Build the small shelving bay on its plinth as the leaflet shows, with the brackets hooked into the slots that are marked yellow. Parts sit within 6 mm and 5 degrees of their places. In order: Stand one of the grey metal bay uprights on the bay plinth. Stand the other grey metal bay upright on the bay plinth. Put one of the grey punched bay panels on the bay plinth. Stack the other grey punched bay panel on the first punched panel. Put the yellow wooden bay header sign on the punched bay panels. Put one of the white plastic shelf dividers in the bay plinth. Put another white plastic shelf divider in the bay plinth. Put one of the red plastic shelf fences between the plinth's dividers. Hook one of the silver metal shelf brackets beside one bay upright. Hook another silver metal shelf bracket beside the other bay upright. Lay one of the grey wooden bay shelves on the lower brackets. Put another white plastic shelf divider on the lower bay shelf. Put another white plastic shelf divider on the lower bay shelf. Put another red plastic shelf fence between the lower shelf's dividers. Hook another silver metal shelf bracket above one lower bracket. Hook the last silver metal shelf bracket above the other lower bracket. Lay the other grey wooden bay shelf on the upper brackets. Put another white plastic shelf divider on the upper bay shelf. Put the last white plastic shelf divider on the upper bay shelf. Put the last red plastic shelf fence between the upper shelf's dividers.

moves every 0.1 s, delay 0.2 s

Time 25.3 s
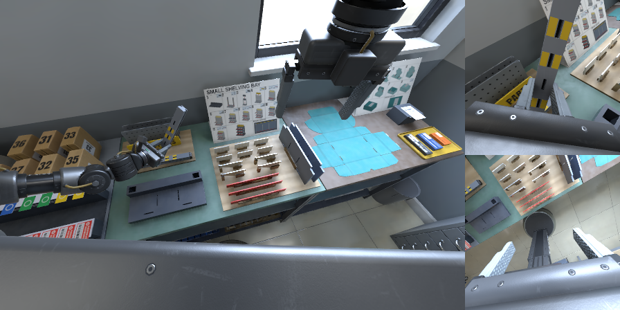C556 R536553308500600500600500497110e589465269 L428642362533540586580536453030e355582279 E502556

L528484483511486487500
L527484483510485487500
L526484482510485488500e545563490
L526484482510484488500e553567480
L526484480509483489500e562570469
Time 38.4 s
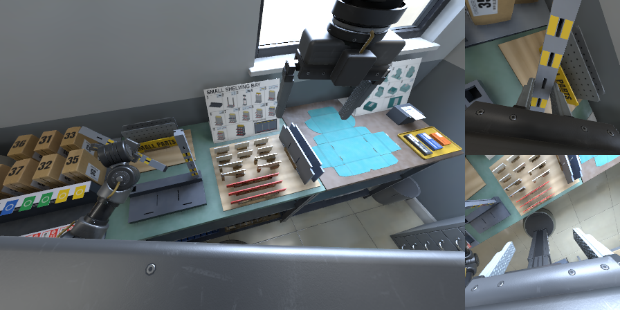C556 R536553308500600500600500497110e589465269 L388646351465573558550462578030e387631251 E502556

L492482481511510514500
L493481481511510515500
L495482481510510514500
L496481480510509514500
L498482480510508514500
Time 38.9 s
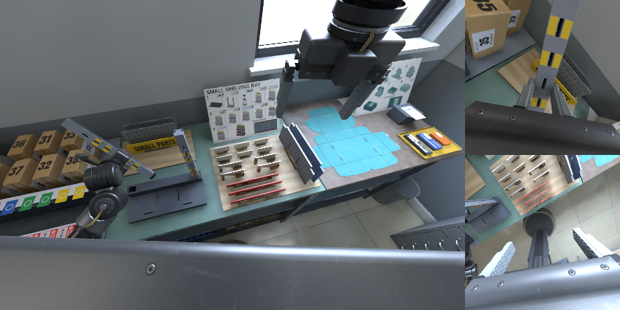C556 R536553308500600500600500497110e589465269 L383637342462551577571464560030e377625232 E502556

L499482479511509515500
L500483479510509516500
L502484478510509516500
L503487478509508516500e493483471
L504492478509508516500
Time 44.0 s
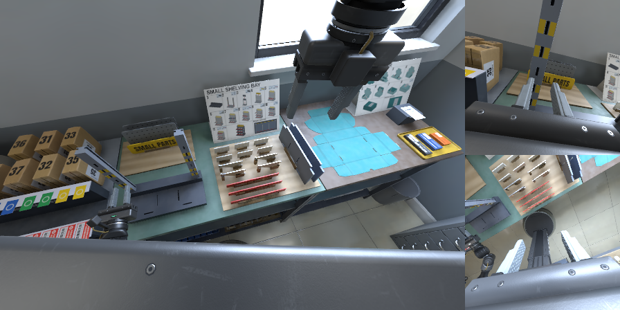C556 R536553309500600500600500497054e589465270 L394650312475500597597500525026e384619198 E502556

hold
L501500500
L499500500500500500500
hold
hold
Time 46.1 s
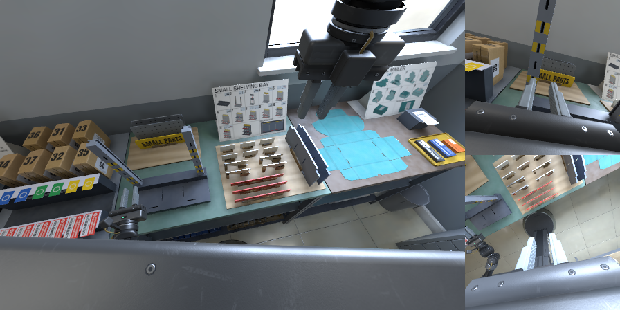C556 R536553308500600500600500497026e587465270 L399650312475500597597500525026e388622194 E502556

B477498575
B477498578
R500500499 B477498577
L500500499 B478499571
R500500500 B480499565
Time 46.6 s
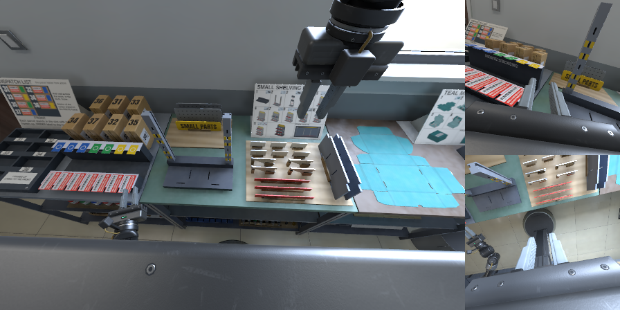C556 R536553309500600500600500497026e589465269 L399650312475500597597500525026e388622198 E502556

B482499558
B486499548
L501500501 B489499536
R502500501 L501500502 B494500521
B498500509
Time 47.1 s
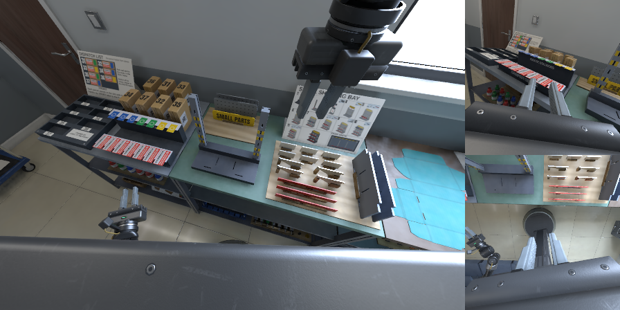C556 R536553309500600500600500497026e588465270 L399650312475500597597500525026e389622196 E502556

L502500503 B502500509
L502500502 B506500520
L500500500 B511500534
B515500546
B518501557
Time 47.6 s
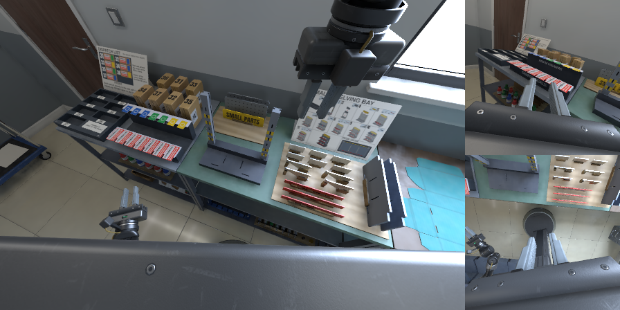C556 R536553309500600500600500497026e587465272 L399650312474500597597500526026e388622197 E502556

B521501567
R499500501 L499500500 B523501573
B524501576
R499500500 B525502580
B525502580
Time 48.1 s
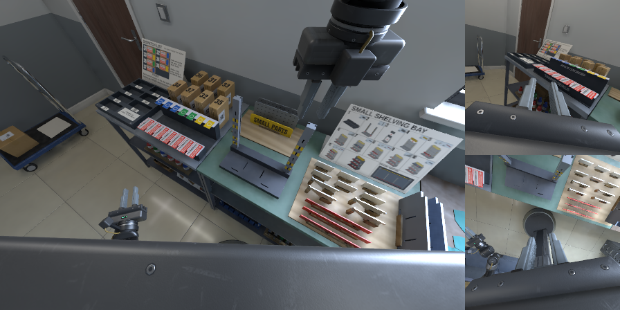C556 R536553309500600500600500497026e587465273 L399650312474500597597500526026e389622196 E502556

B524502576
B523502571
B520501564
B517501555
B514501544
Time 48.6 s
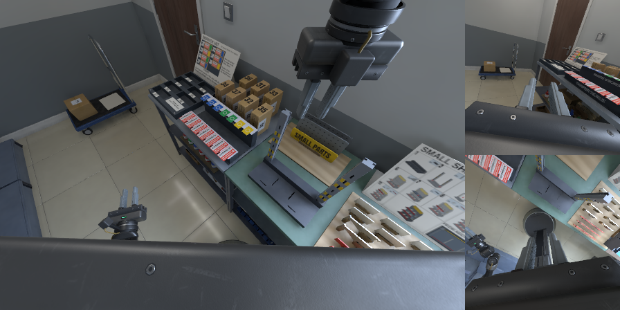C556 R536553309500600500600500497026e587465272 L399650312475500597597500525026e389622196 E502556

L501500499 B510500532
R501500498 L501500500 B506500518
hold
L502499500
R502499498
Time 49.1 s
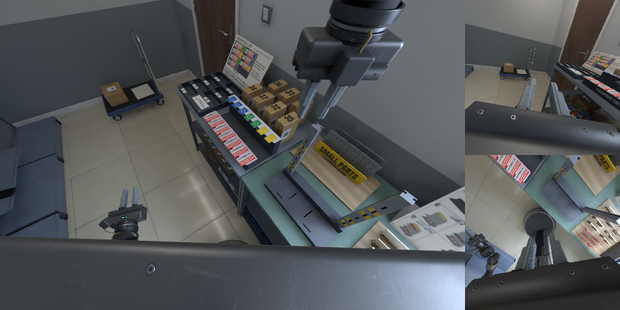C556 R536553308500600500600500497026e589465269 L399650312475500597597500525026e389622197 E502556

hold
R500500501 L499500500
hold
hold
hold
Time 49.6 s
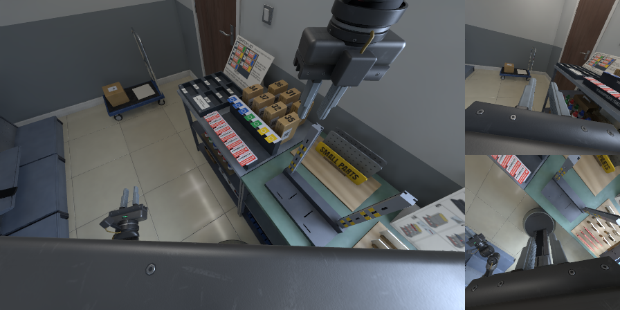C556 R536553309500600500600500497026e589465269 L399650312474500597597500526026e389622198 E502556

hold
E495500
E475500
E443500
E409500
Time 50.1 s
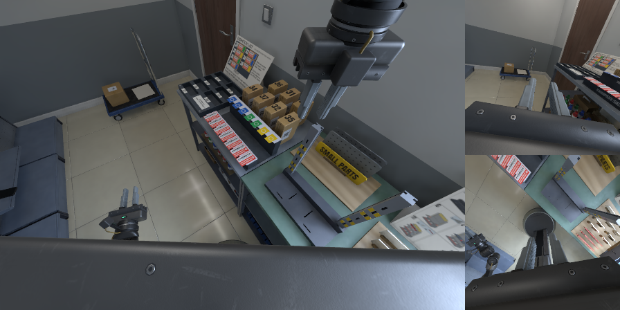C556 R535553309500600500600500498026e588465270 L398650311474500596596500526026e389622197 E501556

E385500
E376500
E387500
E415500
hold
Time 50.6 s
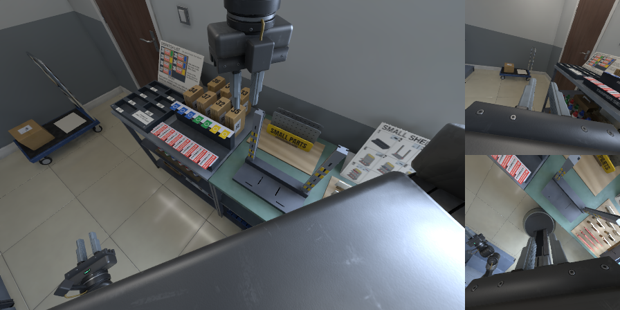C556 R494553317500600500589500546026e559465309 L373650253430500572572500570026e420622148 E472556

hold
hold
hold
hold
hold
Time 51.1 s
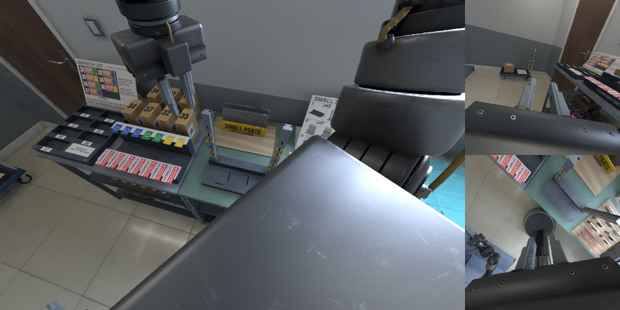C556 R474553313500600500576500565026e540465320 L371650224416500554554500584026e441622132 E459556

hold
R500501500 L500501500
R500507500e500507500 L500507500e500507500
R500516500e500516500 L500516500e500516500
R500524500e500523501 L500524500e500523501
R500527500e499525502 L500527500e501525502
R500528500e498524502 L500528500e501525502
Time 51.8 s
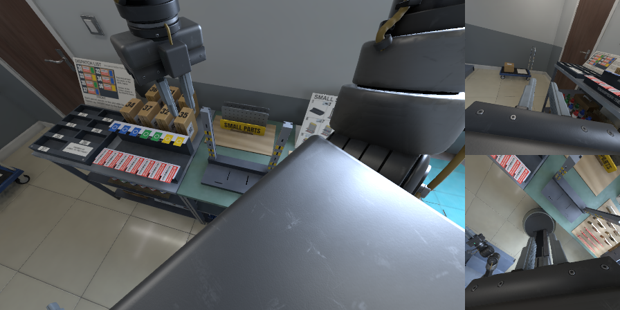C556 R474554313500600500576500565026e539464320 L371651223416500554554500584026e441621132 E459556

R500524500e500523500 L500524500e500523501
R500516500e503521497 L500516500e499521498
L500507500e499512497
R500501500
hold
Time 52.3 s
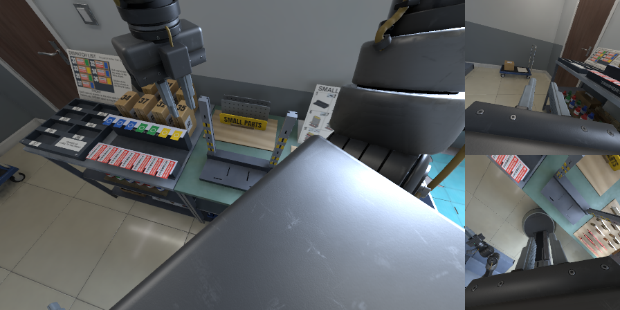C556 R474553313500600500576500566026e540465320 L371650223416500554554500584026e441622132 E459556

hold
hold
R501503503499508500500e500507513
R503505507499517501500e501514527
R506510514498528502500e505520535
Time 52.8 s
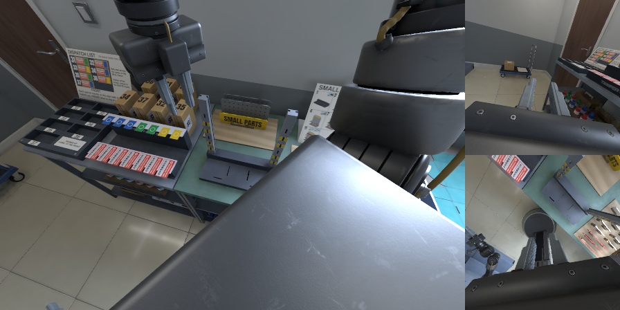C556 R474553314500600500578500563026e540465322 L371650224416500554554500584026e441622132 E459556

R508515522497535502500e508523537
R510518526497540502500e511526536
R511518528497541501500e513524531
R511518528497541501500e515520524
R511519528496541500500e515518521
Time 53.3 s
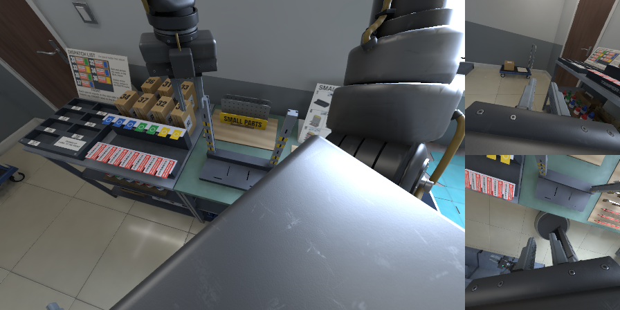C556 R479561325495600496600505503026e544476338 L371650223416500554554500584026e441622132 E459556

R511519528496541500500e515519519
R511519530496541500500e516519518
R511519531496541500500
R511519531496541500500
R512519531496541499500e516528522
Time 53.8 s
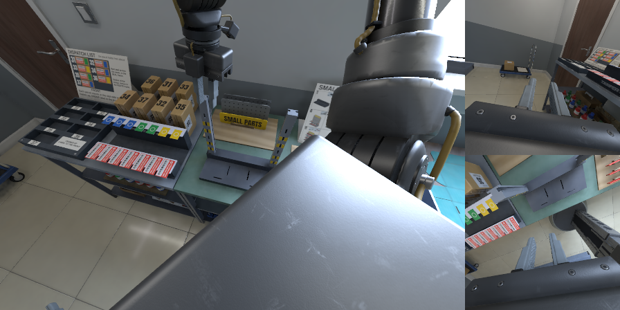C556 R484569338492599493582503443026e552486348 L371650223416500554554500584026e441622132 E459556

R511518531496541499500
R511519532496541499500
R512519532496541499500
R512519531495541499500
R512518531495541499500
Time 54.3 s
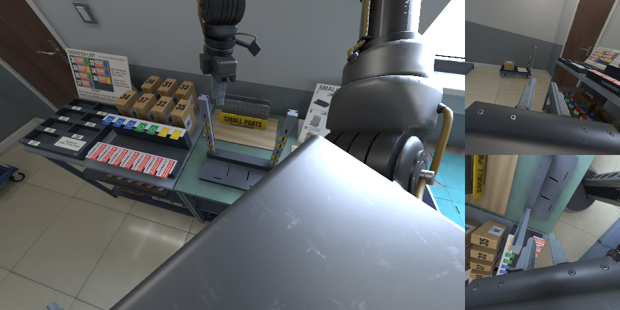C556 R489579354488599492526495403026e559499357 L371650223416500554554500584026e441622132 E459556

R511518532495541499500e512517507
R512519533495541499500
R512519532495540499500
R512519532494541498500
R512518532494541498500
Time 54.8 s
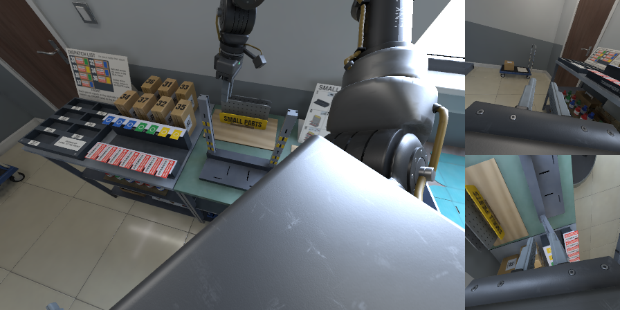C556 R495588369484598492457486411026e566508361 L371650223416500554554500584026e441622132 E459556

R511519533495540499500e506515505
R511519533495540499500e506518506
R511518533494541499500e506522507
R512519533494541499500e504525508
R512519533494541499500e503520506
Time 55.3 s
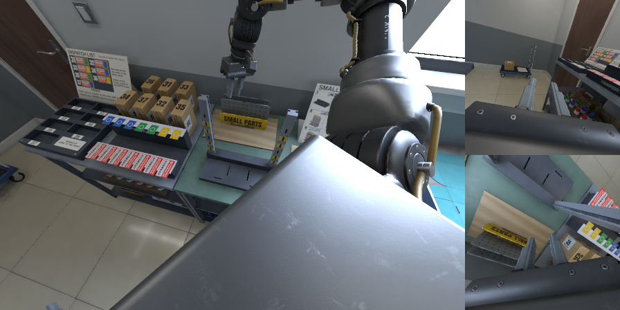C556 R501597386482598493410481461026e569518365 L371650223416500554554500584026e441622132 E459556

R512519532494540499500e501516505
R511519533494540499500e500514504
R511520532494540500500e497516505
R511520532494541500500e497517505
R511521532494541500500e496516505
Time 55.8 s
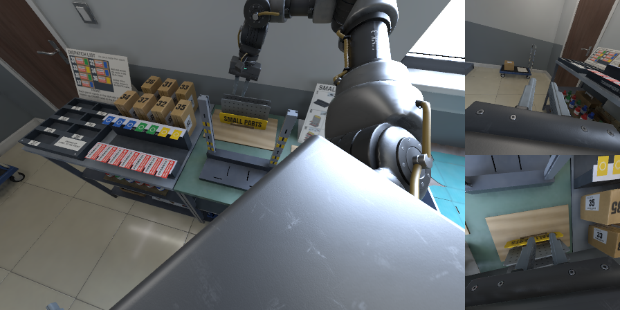C556 R507607402479598496406481530026e568526367 L371650224416500554554500584026e441622132 E459556

R511521532494540500500
R511522532494541501500
R510522531494541501500 L500500500
R510523530494541501500
R509525529493540502500
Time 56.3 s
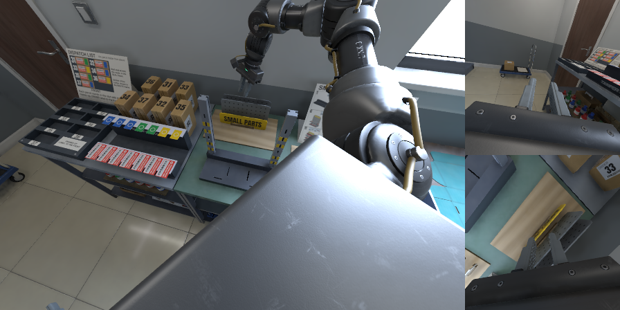C556 R513619419477597500455489588026e565535370 L371650224416500554554500584026e441622132 E459556

R507527526493540502500
R505528522494539502500
R502526515495533502500
R500521509496525502500
R500512504498515501500
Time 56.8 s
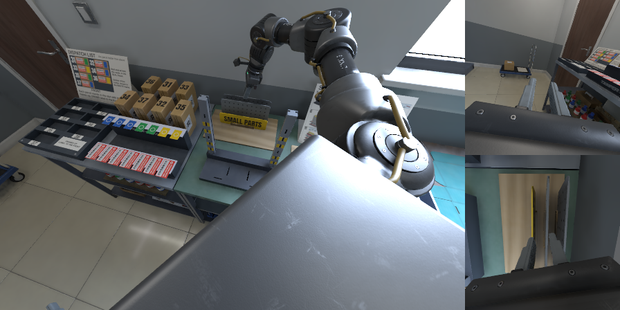C556 R515632429475597505516499599026e559547372 L371650223416500554554500584026e441622132 E459556

hold
R500500500
hold
hold
R496512501
R493524502
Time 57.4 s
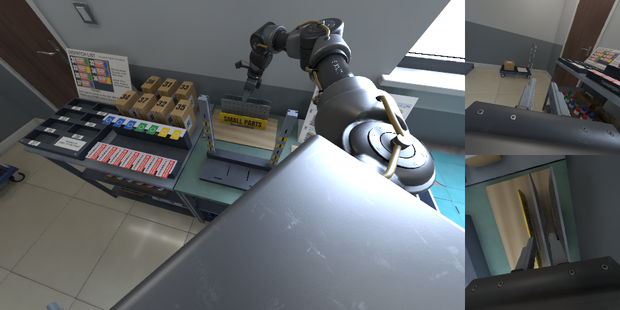C556 R515634430475597506525500597026e558549372 L371650224416500554554500584026e441622132 E459556

R490533502
R490533503
R491530502
R494523501e489512499
R496513500501500501500
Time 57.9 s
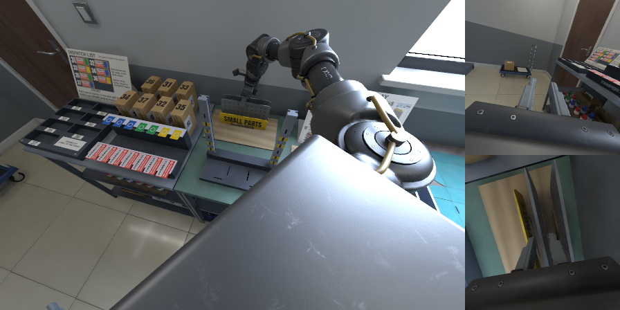C556 R512647431475597506525501597026e550558372 L371650223416500554554500584026e441622132 E459556

hold
hold
R501500500500500500474
hold
R500500500
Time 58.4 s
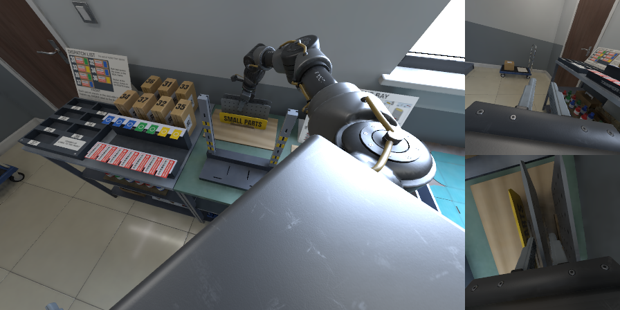C556 R510651431474596506525500597025e549559373 L371650223416500554554500584026e441622132 E459556

hold
hold
hold
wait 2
R500487500
R500473500
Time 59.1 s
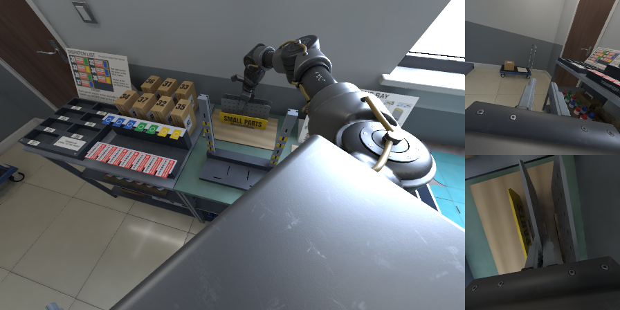C556 R510651431475596506525500597005e550559372 L371650223416500554554500584026e441622132 E459556

R500462499
R499458496
R498454487
R496450478
R495451469499501500500
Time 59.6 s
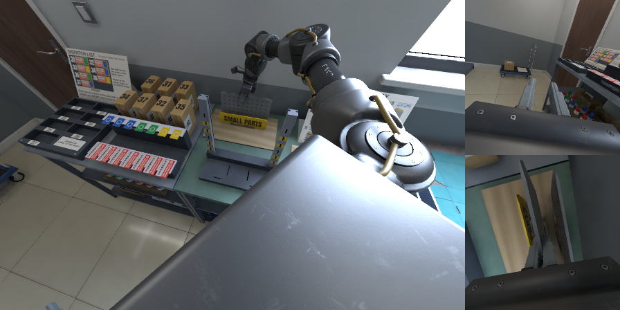C556 R510636431475596507525500597005e556549372 L371650223416500554554500584026e441622132 E459556

R495452464
R495454461e529476491
R495455460e525477491
R495456459e521473490
R495456459e518471489
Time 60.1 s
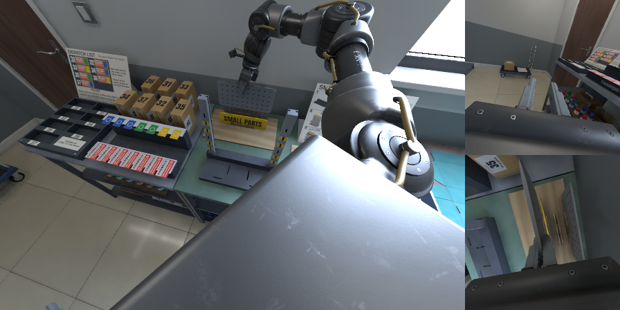C556 R508613415475596507526500597005e571537369 L371650223416500554554500584026e441622132 E459556

R496456459e515469488
R496456459e513470488
R497456459e511468487
R497456458e509467486
R497456459e507466484
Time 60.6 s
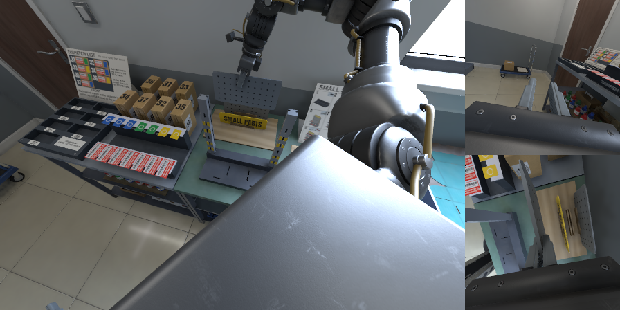C556 R506592395474596507526500597005e578523363 L371650223416500554554500584026e441622132 E459556

R498455459e506465482
R499455460e505467482
R499454460500501500500e504471483
R498454460e503469481
R499458461e502468479
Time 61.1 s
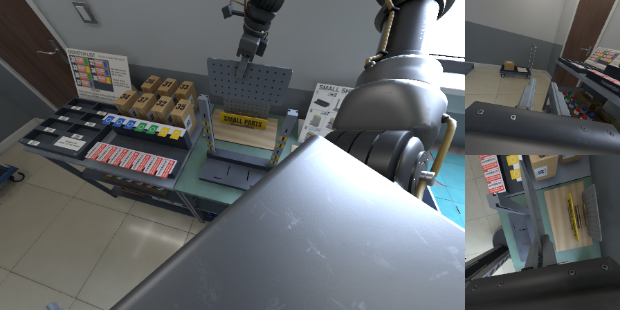C556 R505570376474596507526500597005e582507355 L371650223416500554554500584026e441622132 E459556

R500470464e502475482
R500485470
R500495482
hold
hold
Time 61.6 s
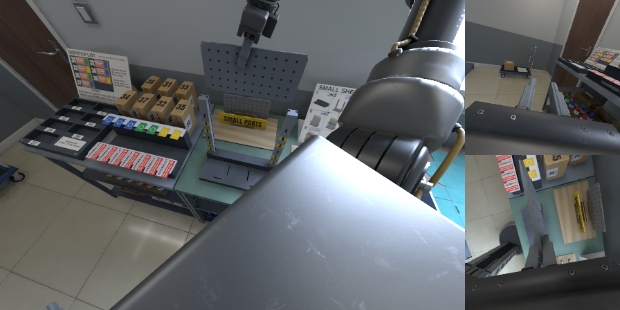C556 R505556359474596508527499596005e584498348 L371650224416500554554500584026e441622133 E459556

hold
R500499499500500499500
hold
hold
R498507499
